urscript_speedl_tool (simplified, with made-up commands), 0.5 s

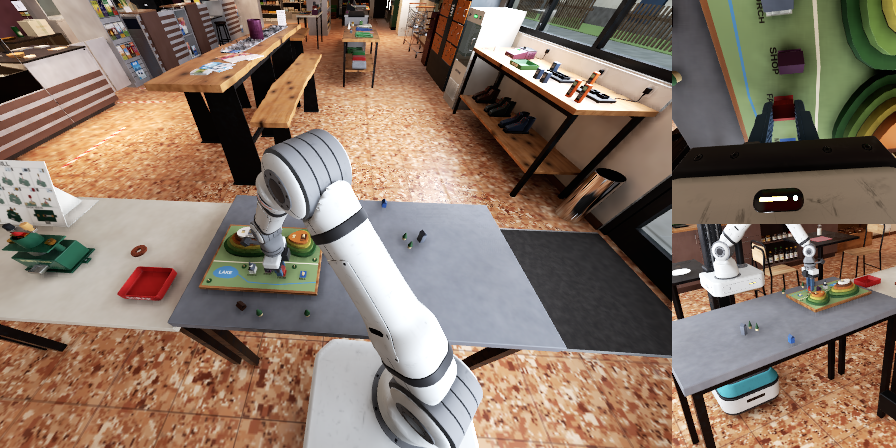R -196 698 414, 0 100 1, 6 -1 100, 25. Base. Camera 746, 0 74 67, 100 0 0

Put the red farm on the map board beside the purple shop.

speedl(in_tool([0.001, -0.001, 0.024, 0.00, 0.00, 0.00]), a=5)
rq_move(216)
set_base([0.000, 0.000, 0.000])
